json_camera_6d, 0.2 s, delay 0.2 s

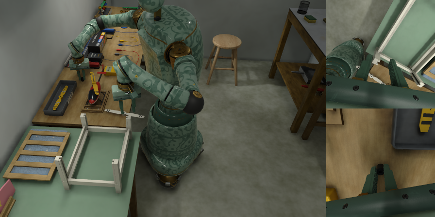R -494 -187 1722, -2 76 65, -98 12 -17, 15. L -150 6 1199, -2 77 64, -97 15 -20, 38. Base. Camera 1768, 2 -76 -65
{"right": {"position": [-0.494, -0.187, 1.722], "rotation": [0.206, 0.636, -0.743, -0.978, 0.116, -0.171], "gripper": 0.015}, "left": {"position": [-0.150, 0.006, 1.199], "rotation": [0.251, 0.623, -0.741, -0.968, 0.148, -0.204], "gripper": 0.038}, "base": [0.000, 0.000, 0.000]}

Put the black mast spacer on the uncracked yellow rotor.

{"right": {"position": [-0.493, -0.225, 1.691], "rotation": [0.206, 0.636, -0.744, -0.978, 0.115, -0.173], "gripper": 0.012}, "left": {"position": [-0.150, 0.006, 1.199], "rotation": [0.251, 0.623, -0.741, -0.968, 0.148, -0.204], "gripper": 0.038}, "base": [0.000, 0.000, 0.000]}
